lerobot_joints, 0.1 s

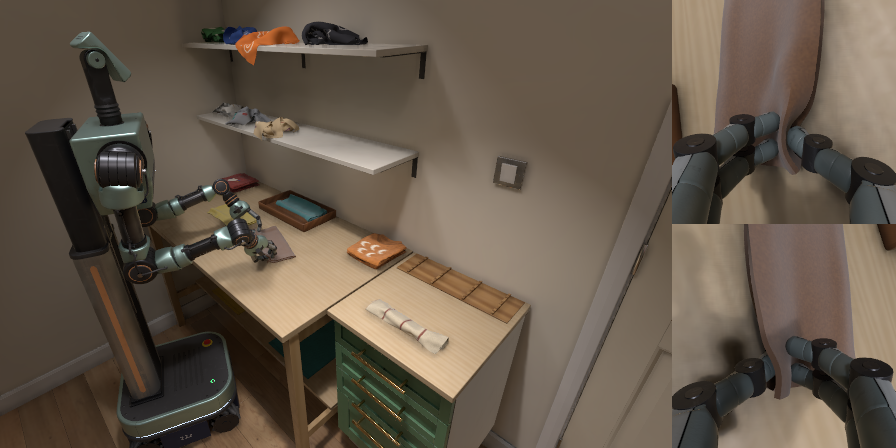R joints -11 -7 115 22 -78 -10, 457 -108 27, 43 45 -78, 87 1 49, 3, tips 0 -10 144, 12 9 146, -12 10 146. L joints -12 -6 116 21 -77 -9, 453 112 27, 45 -43 -78, -87 -1 -49, 4, tips 0 10 144, 12 -11 146, -12 -11 146. Torso joints 712. Base. Camera 259 -1335 816, 32 82 -48, 92 -38 -3
{"right_j1.pos": -10.6, "right_j2.pos": -6.8, "right_j3.pos": 114.9, "right_j4.pos": 21.6, "right_j5.pos": -78.0, "right_j6.pos": -10.2, "right_grip.pos": 2, "right_thumb_x.pos": 0.0, "right_thumb_y.pos": -10.0, "right_thumb_z.pos": 143.9, "right_index_x.pos": 11.5, "right_index_y.pos": 9.5, "right_index_z.pos": 145.6, "right_middle_x.pos": -11.5, "right_middle_y.pos": 10.4, "right_middle_z.pos": 145.7, "left_j1.pos": -11.7, "left_j2.pos": -6.4, "left_j3.pos": 115.9, "left_j4.pos": 21.5, "left_j5.pos": -77.2, "left_j6.pos": -8.6, "left_grip.pos": 3, "left_thumb_x.pos": 0.0, "left_thumb_y.pos": 10.1, "left_thumb_z.pos": 144.3, "left_index_x.pos": 11.5, "left_index_y.pos": -10.5, "left_index_z.pos": 145.8, "left_middle_x.pos": -11.5, "left_middle_y.pos": -10.9, "left_middle_z.pos": 145.9, "t1.pos": 711.6, "forward.pos": 0.0, "left.pos": 0.0, "turn_left.pos": 0.0}

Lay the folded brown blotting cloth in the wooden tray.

{"right_j1.pos": -7.8, "right_j2.pos": -6.4, "right_j3.pos": 115.2, "right_j4.pos": 22.1, "right_j5.pos": -82.1, "right_j6.pos": -8.2, "right_grip.pos": 0, "right_thumb_x.pos": 0.0, "right_thumb_y.pos": -3.8, "right_thumb_z.pos": 141.0, "right_index_x.pos": 11.5, "right_index_y.pos": 4.7, "right_index_z.pos": 143.6, "right_middle_x.pos": -11.5, "right_middle_y.pos": 4.3, "right_middle_z.pos": 143.7, "left_j1.pos": -8.6, "left_j2.pos": -6.4, "left_j3.pos": 116.2, "left_j4.pos": 21.2, "left_j5.pos": -81.8, "left_j6.pos": -6.7, "left_grip.pos": 0, "left_thumb_x.pos": 0.0, "left_thumb_y.pos": 4.1, "left_thumb_z.pos": 141.6, "left_index_x.pos": 11.5, "left_index_y.pos": -5.2, "left_index_z.pos": 143.9, "left_middle_x.pos": -11.5, "left_middle_y.pos": -4.6, "left_middle_z.pos": 143.3, "t1.pos": 711.6, "forward.pos": 0.0, "left.pos": 0.0, "turn_left.pos": 0.0}
